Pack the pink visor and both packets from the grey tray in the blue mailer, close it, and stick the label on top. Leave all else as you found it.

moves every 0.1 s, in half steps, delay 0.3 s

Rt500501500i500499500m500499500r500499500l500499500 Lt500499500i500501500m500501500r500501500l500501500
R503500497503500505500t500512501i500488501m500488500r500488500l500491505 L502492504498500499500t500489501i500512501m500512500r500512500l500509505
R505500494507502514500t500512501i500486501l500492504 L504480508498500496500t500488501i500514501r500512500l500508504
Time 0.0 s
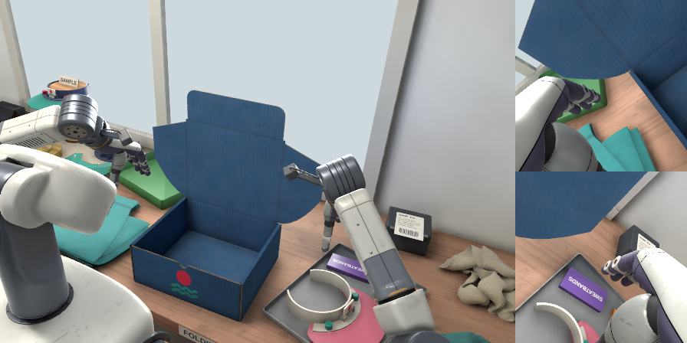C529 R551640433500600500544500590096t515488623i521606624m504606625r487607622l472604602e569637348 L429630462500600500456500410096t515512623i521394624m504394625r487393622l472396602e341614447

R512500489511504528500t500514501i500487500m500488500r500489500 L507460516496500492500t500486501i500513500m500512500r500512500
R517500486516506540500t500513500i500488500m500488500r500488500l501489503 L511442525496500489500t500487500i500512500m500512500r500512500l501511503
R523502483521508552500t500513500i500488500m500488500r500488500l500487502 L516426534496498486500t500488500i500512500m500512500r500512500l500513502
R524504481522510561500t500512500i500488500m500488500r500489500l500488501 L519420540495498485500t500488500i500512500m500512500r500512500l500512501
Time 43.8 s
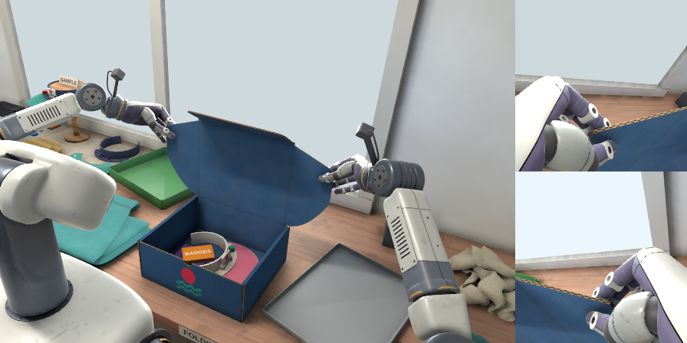C529 R545615452431557545555500584000t515539624i521552625m504553625r488552622l472550609e571625335 L449615501577557471465500406000t516462624i521449626m504448624r488448622l472451609e339610444

R469500471500538500500 L497500458499462502500i499508497r500504498
R461500472499538502500e499480486 L502500452499462502500
R450500473499538502500 L507500443499462502500
R436500477499536502500 L517500433500464500500
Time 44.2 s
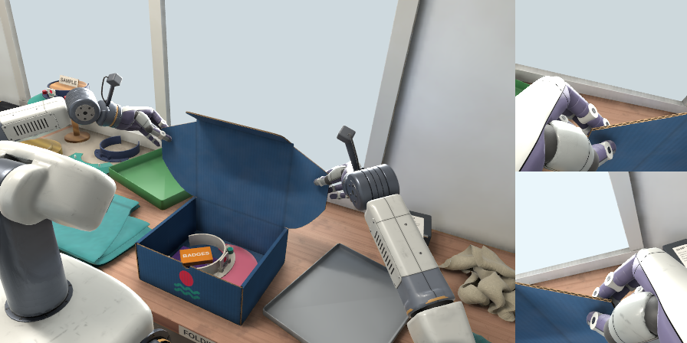C529 R542615447445558560573500568000t514539624i521551625m504553625r487553622l472550609e572623328 L447615495581557490488500401000t515462624i521449626m504447624r487447622l472451609e332606438

R421500482500532500500 L530500428500466500500
R421500491500526500500 L537500432500474500500e536452507
R433500498500518500500 L538500446500482500500
R453500502500508500500 L530500465500490500500
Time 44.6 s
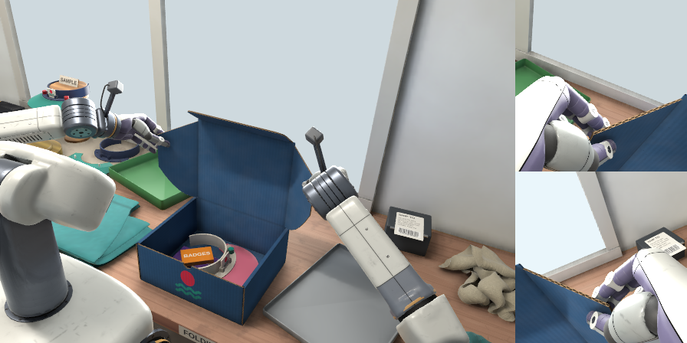C529 R532615442460557572588500548000t515539624i521554626m504552624r488549621l472550609e571619331 L448615485581557510513500401000t516462624i521447626m504448624r487450621l472451609e333602436

hold
R485502505t498513496m500499500r500501501 Lt498488496i499514495
hold
hold
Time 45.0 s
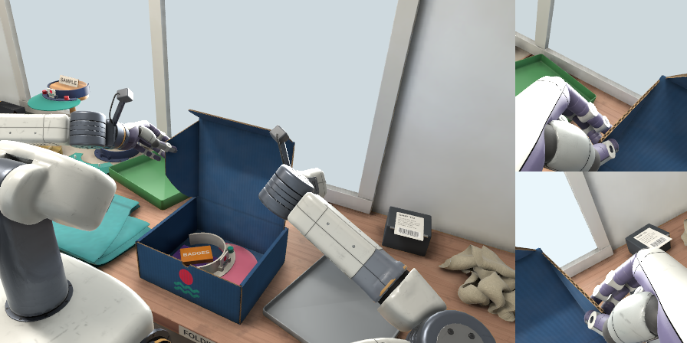C529 R524615441469557576592499538001t518538624i521556627m504553624r488549620l472550609e570616339 L453614478580557520524501403001t519462624i521444627m504448624r488451621l472451609e338595437

R478500505t497510497i499489497 L517500483499508502500t498491497i499511496
R468496504t499503499i500496499m500499500 L526496472499512502500t499497499i500504499m500501500
R458496506499490502500t500499500i500500499m500501500r500501500l500501500 L535496464497516500500t500501500i500499500m500499500r500499500l500499500
R454498508499486502500t499498499i500502499m500503499r500503500l500504500 L540498466498518499500t499501500i500498500m500497500r500496500l500496500
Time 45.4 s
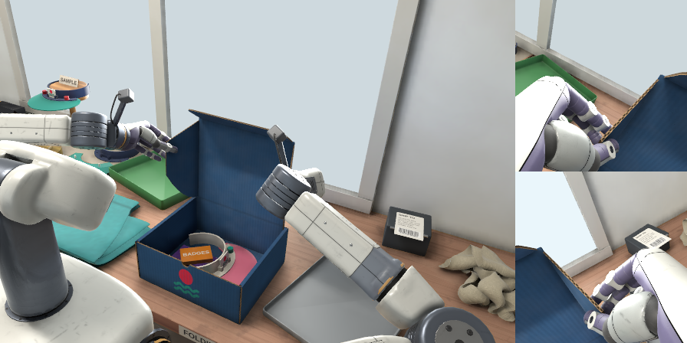C529 R524614441469557576592499538002t518538625i521557627m504553625r488550621l472550609e570615339 L453614478579557520524501403002t519463624i521443627m504448624r488451621l472451609e338595438

R454500511499484502500t498498499i500504500m500505500r500505500l500505500 L540502471498520499500t498501499i500499499m500495499r500494500l500495500
R459502515499482502500t496487499i501513499m500516500r500519500l500522500 L539504476500520500500t495513499i500488498m500488500r500480501l499477500
R463502516500482500500t494472498i501525497m500527501r500531500l500530500e496496515 L533502483499520502500t493528497i501476494m500477501r500469501l500469501e512496505
R471500515500482500500t494465497i501523496r500527501l501528500 L523502488499518502500t492536497i501477495m500474502r500473501l501469499e504496501
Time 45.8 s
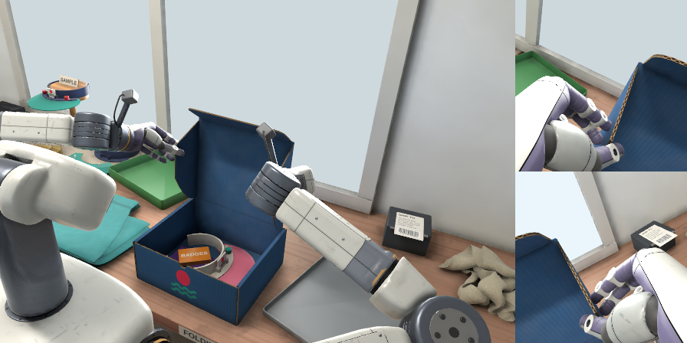C529 R517614442466557574591500542016t520531625i520566628m504556624r488552621l472553609e568614344 L459614472581557514516501401016t521470625i520433629m504444624r488447620l472447609e342593439

R478500513500486500500t498483499i501521495m500516500l500519499 L501500496498518499500t497517499i502478494l501483499
R485500508499486502500t500498500i501511496m500510500r500510500l501509499 L479498500498522499500t500501500i502488496m500488500r500490500l501494499
R495500496500484500500t501505501m500506500l500504499 L454496511500528500500i502495498l501498500
R513498482500480500500i501499500m500503500 L438492521500536500500t501496501i500505503m500496500l500497499
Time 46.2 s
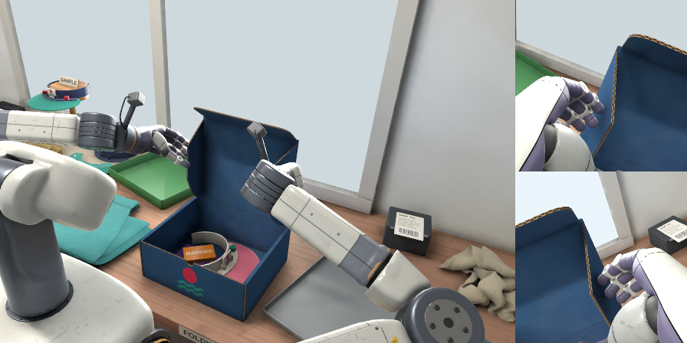C529 R511614445458557571586500551075t514499623i520595623m504583626r488583622l472587610e568614346 L463614469582558504505500400076t513502623i520405622m504417626r487416622l472412609e342593439

R536496467500474500500i500493503 L436488532500540500500i499509505m500498500
R552492460500466500500i500491504 L441484542500542500500i499510504
R564488465500460500500i500490504 L450480549502544501500i500508503m500500499
R570484476500458500500i500492502 L459478557502544501500i501506502m500501500
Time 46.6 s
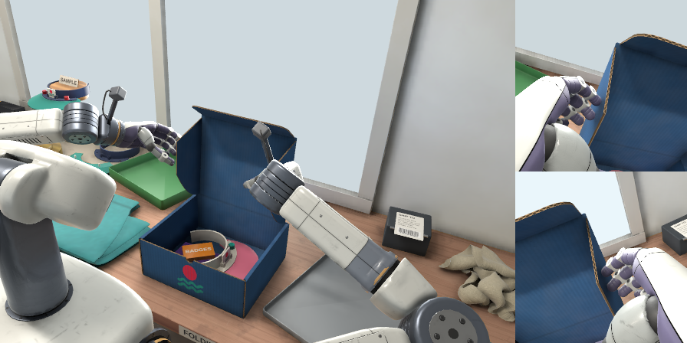C529 R512614442450558565579500561075t515504624i521598622m504590625r488589622l472591609e570617339 L453613472581557486484499401073t515496624i521404623m504410626r487410622l473409609e331603435

R573480488500456500500i500494501 L471472565505542504500i501504501
R571478500501456498500i500497500 L486470572506540508500i500500499
R572472514500458494500i500501500 L506474570508542512500i500498499e574474549
R570470528496460489500 L525482563510542513500i500497499
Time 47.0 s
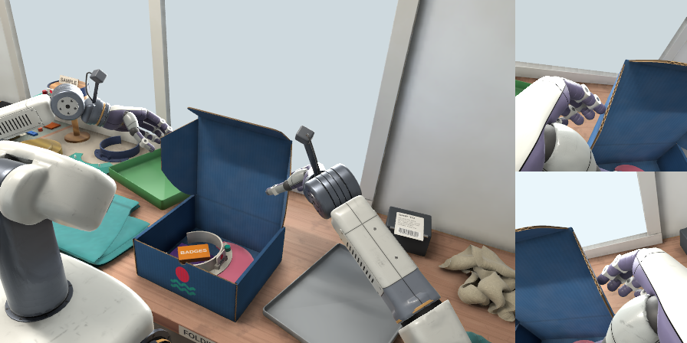C529 R524611436434558549560501580070t515504624i521588626m504590625r488589622l472591609e571622325 L444609482573558465458500409069t515496625i521413627m504411625r487410622l473409608e330609437

R557474544496460486500 L540490555511540512500
R537484555495460485500 L549498547509538511500
R521494565495460485500e479476608 L557506535508538512500
R507502569495460485500e471472612 L560512522508536512500
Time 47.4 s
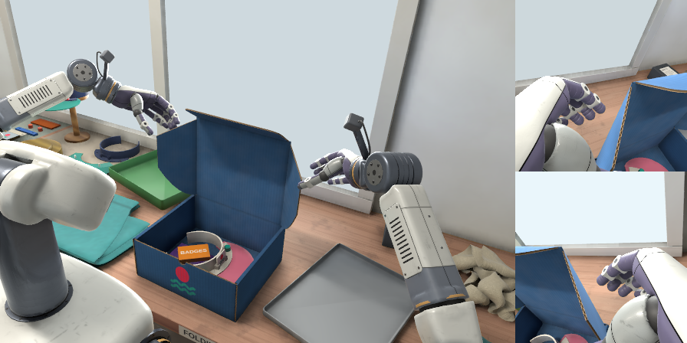C529 R537606440427562529537500593070t515504624i521588626m504590625r488590622l472591609e571622334 L447605493557566451435500424070t515496625i521411625m504411625r487410622l473409608e346604447

R494508566496462486500 L552512510508530509500
R482510561496464486500 L537508503505520507500
R478508547496472489500 L518504500503510503500
R477506533498480490500 L506500500
